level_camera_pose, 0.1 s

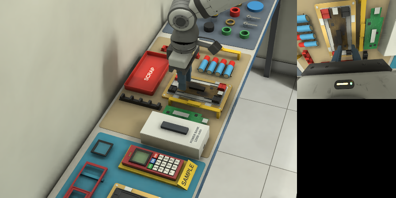R 41 844 927, 0 100 -1, -40 -1 -92, 29. Camera 896, -5 70 71, 100 7 0
R510711482500600499460499408029

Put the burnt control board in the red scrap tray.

R518714483500600499460499408029
